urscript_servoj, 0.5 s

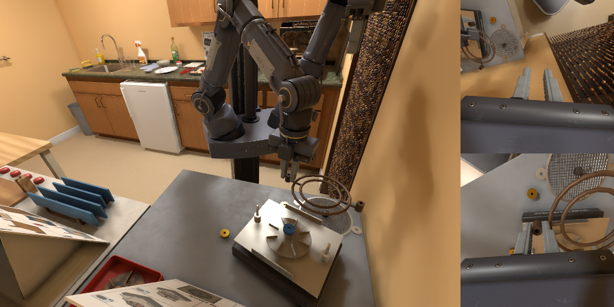R joints -48 45 -38 89 8 60 65, 485 -54 162, 0 0 -100, 78 62 0, 15. L joints -25 7 6 78 -19 106 66, 362 160 442, 0 0 -100, -61 79 0, 20. Torso joints 569. Base. Camera 884 -286 539, -82 15 -56, 22 97 -6
servoj([-0.8322, 0.7914, -0.6596, 1.5457, 0.1365, 1.0417, 1.1284]) # right
rq_move(219) # right
servoj([-0.4446, 0.1139, 0.1099, 1.3601, -0.3272, 1.8415, 1.1514]) # left
rq_move(210) # left
set_torso([0.569])
set_base([0.000, 0.000, 0.0000])

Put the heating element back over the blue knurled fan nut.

servoj([-0.6268, 0.7708, -0.7035, 1.4334, 0.1353, 1.0999, 0.9243]) # right
rq_move(255) # right
servoj([-0.4453, 0.1133, 0.1104, 1.3588, -0.3277, 1.8435, 1.1518]) # left
set_base([0.000, 0.000, 0.0003])
